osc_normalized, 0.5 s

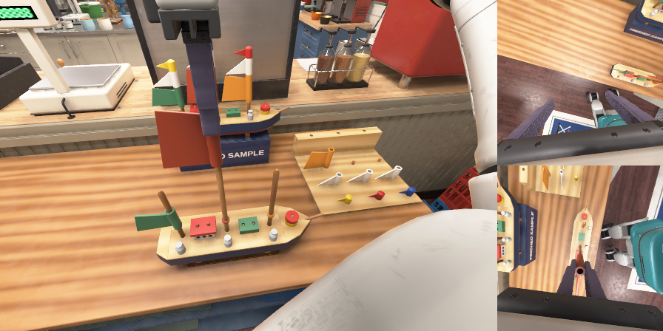R 389 -136 386, 0 0 -100, -91 41 0, 20. L 433 270 516, 0 0 -100, 0 -100 0, 128. Base. Head -32 44. Camera 139 -44 546, 61 -38 -69, -53 -85 0

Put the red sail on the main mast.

[-0.001, -0.001, -0.224, -0.011, 0.006, 0.000, 1.00, 0.000, 0.000, 0.000, 0.000, 0.000, 0.000, -1.00, 0.000, 0.000, 0.000, 0.000, 0.000]
